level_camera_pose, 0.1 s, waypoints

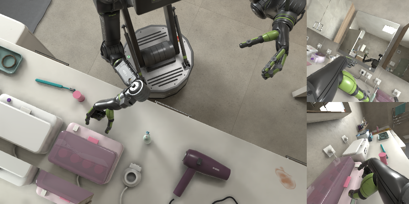R -215 1004 125, -35 51 -79, -92 -1 40, 46, tips 15 5 125, 15 88 126, 6 44 75, -10 40 66, -22 39 60. L 304 726 296, -85 24 -46, -37 35 86, 96, tips 15 12 123, 21 -106 124, 4 -106 125, -13 -107 122, -28 -104 102. Camera 1089, 0 98 22, 100 0 0
R446751281465551421408499540046t500500500i500500500m500500500r500500500l500500500 L576681324415524454463535586096t500500500i500500500m500500500r500500500l500500500

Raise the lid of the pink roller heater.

R446752280465551421408499540045t500502500i500498500l500499499
